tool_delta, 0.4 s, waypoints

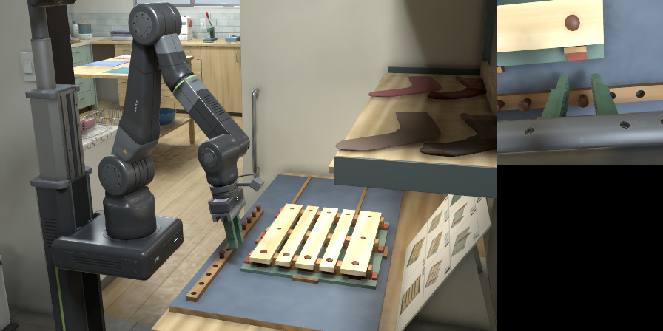R -42 609 1299, 16 98 -5, -30 0 -95, 27. Base. Camera 685, -1 30 95, 100 2 0

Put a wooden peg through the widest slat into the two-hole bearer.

R459501502500510500500 B500500500
